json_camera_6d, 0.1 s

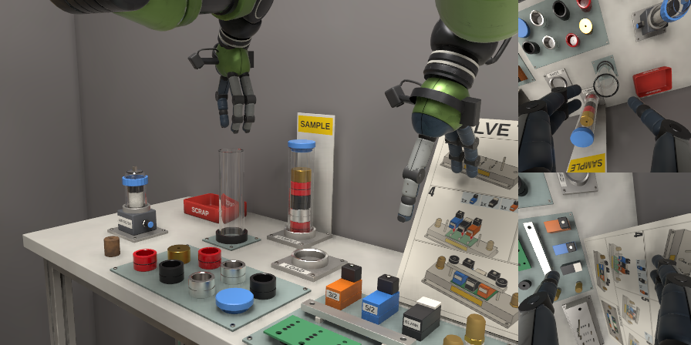R 241 19 686, 11 87 47, 73 -39 55, 126, tips 0 -75 146, 12 74 147, -12 74 147. L -51 -96 967, 0 98 20, -42 -19 89, 66, tips 0 42 146, 12 -41 146, -12 -41 146. Camera 335, 0 -98 -20
{"right": {"position": [0.241, 0.019, 0.686], "rotation": [-0.670, -0.284, 0.685, 0.734, -0.394, 0.554], "gripper": 0.126, "thumb": [0.000, -0.075, 0.146], "index": [0.012, 0.074, 0.147], "middle": [-0.012, 0.074, 0.147]}, "left": {"position": [-0.051, -0.096, 0.967], "rotation": [-0.909, 0.083, -0.408, -0.416, -0.186, 0.890], "gripper": 0.066, "thumb": [0.000, 0.042, 0.146], "index": [0.012, -0.041, 0.146], "middle": [-0.012, -0.041, 0.146]}}

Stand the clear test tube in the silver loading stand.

{"right": {"position": [0.241, 0.019, 0.687], "rotation": [-0.670, -0.284, 0.685, 0.733, -0.394, 0.554], "gripper": 0.126, "thumb": [0.000, -0.075, 0.146], "index": [0.012, 0.074, 0.147], "middle": [-0.012, 0.074, 0.147]}, "left": {"position": [-0.054, -0.077, 0.973], "rotation": [-0.909, 0.083, -0.409, -0.417, -0.185, 0.890], "gripper": 0.066, "thumb": [0.000, 0.042, 0.146], "index": [0.012, -0.041, 0.146], "middle": [-0.012, -0.041, 0.146]}}
